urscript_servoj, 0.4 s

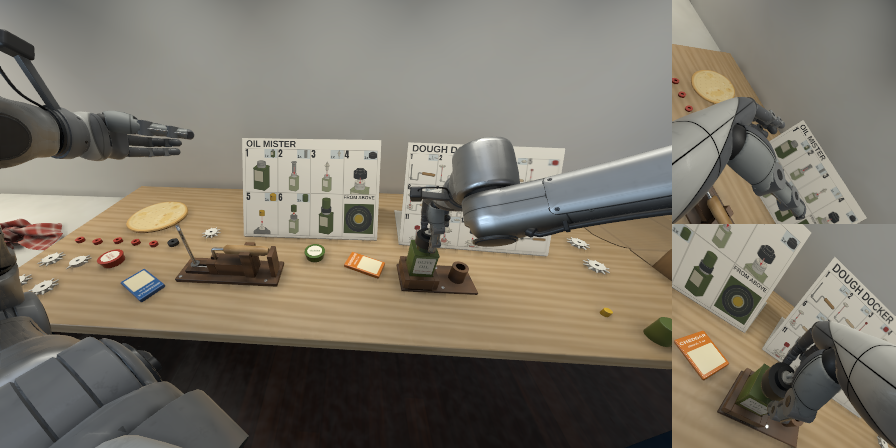R joints 120 35 -109 114 67 -47 92, 603 91 143, 0 -2 -100, 91 42 -1, 37, tips 13 14 134, 16 87 135, 7 47 80, -10 43 71. L joints -11 65 79 126 -108 97 -67, 377 545 358, 91 -32 -24, -24 -92 32, 104, tips 9 10 133, 25 -112 135, 6 -113 135, -11 -113 131. Torso joints 639. Base. Camera 129 48 493, 69 42 -59, 52 -86 0
servoj([2.0900, 0.6192, -1.9060, 1.9886, 1.1780, -0.8126, 1.6126]) # right
rq_move(164) # right
set_thumb([0.013, 0.014, 0.134]) # right
set_index([0.016, 0.087, 0.135]) # right
set_middle([0.007, 0.047, 0.080]) # right
set_ring([-0.010, 0.043, 0.071]) # right
servoj([-0.1858, 1.1329, 1.3727, 2.2042, -1.8852, 1.6845, -1.1657]) # left
rq_move(0) # left
set_thumb([0.009, 0.010, 0.133]) # left
set_index([0.025, -0.112, 0.135]) # left
set_middle([0.006, -0.113, 0.135]) # left
set_ring([-0.011, -0.113, 0.131]) # left
set_torso([0.639])
set_base([0.000, 0.000, 0.0000])

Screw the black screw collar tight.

servoj([2.0812, 0.6780, -1.9318, 1.9084, 1.5946, -0.4039, 0.6415]) # right
rq_move(163) # right
set_thumb([0.012, 0.013, 0.134]) # right
set_index([0.017, 0.087, 0.136]) # right
servoj([-0.1864, 1.1317, 1.3719, 2.2049, -1.8867, 1.6842, -1.1657]) # left
set_base([0.000, 0.000, -0.0001])
